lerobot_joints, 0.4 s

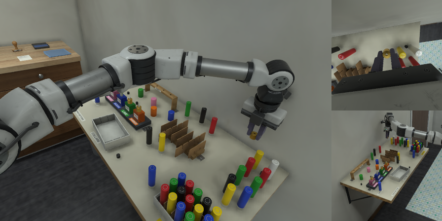R joints -14 97 93 65 90 85 126, 883 -204 120, 16 1 -99, 4 -100 -1, 20. Torso joints 650. Base. Camera 323 -357 521, 57 60 -56, 76 -65 7
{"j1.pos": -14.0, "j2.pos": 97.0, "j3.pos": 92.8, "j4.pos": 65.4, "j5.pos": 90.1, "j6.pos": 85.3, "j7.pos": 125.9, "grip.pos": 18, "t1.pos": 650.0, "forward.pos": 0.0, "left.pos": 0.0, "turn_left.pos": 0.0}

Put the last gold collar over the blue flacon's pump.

{"j1.pos": -29.7, "j2.pos": 98.3, "j3.pos": 89.9, "j4.pos": 81.3, "j5.pos": 89.2, "j6.pos": 86.8, "j7.pos": 123.0, "grip.pos": 0, "t1.pos": 649.7, "forward.pos": 0.0, "left.pos": 0.0, "turn_left.pos": 0.0}
